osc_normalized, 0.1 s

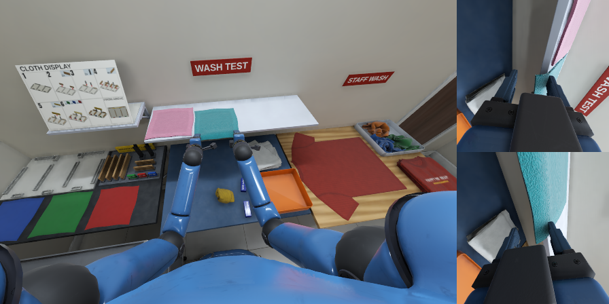R 682 -114 1142, 87 -1 -49, 49 -1 87, 62. L 676 95 1143, 87 -2 -50, 50 -1 87, 62. Base. Head -6 52. Camera 105 -8 1761, 61 -7 -79, -11 -99 0

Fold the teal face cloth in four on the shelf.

[0.007, -0.002, 0.004, 0.000, -0.067, -0.007, -0.16, 0.006, -0.001, 0.002, -0.001, -0.075, -0.012, -0.22, 0.000, 0.000, 0.000, 0.000, 0.000]
